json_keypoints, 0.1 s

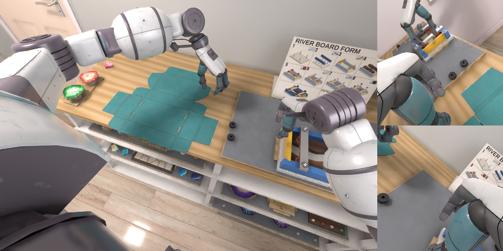R 613 -24 137, 0 -1 -100, 93 37 0, 33, tips 21 20 153, 22 93 155, 9 54 93. L 641 280 145, 0 0 -100, 0 100 0, 34, tips 21 -31 154, 30 -85 155, 5 -85 155. Base. Camera 108 40 675, 49 32 -81, 55 -84 0
{"right": {"points": [612.6, -22.5, 256.9, 588.0, -33.8, 137.0, 637.2, -14.1, 136.8], "thumb": [21.5, 20.3, 152.9], "index": [21.7, 93.1, 154.5], "middle": [8.8, 54.4, 92.6]}, "left": {"points": [640.8, 279.9, 265.1, 640.8, 306.9, 145.1, 640.8, 253.3, 145.0], "thumb": [21.4, -30.9, 153.5], "index": [29.8, -84.7, 155.2], "middle": [5.2, -85.1, 154.9]}, "base": [0.0, 0.0, 0.000]}

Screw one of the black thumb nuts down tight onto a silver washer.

{"right": {"points": [595.6, 14.4, 247.9, 572.8, -0.4, 128.1, 617.5, 27.9, 127.8], "thumb": [21.5, 21.7, 152.8], "index": [21.0, 94.5, 154.2], "middle": [8.8, 54.4, 93.6]}, "left": {"points": [640.8, 280.0, 264.7, 640.7, 307.1, 144.8, 640.8, 253.0, 144.7], "thumb": [20.7, -30.3, 153.6], "index": [29.6, -85.3, 155.2], "middle": [5.3, -85.2, 154.9]}, "base": [0.1, -0.2, 0.000]}
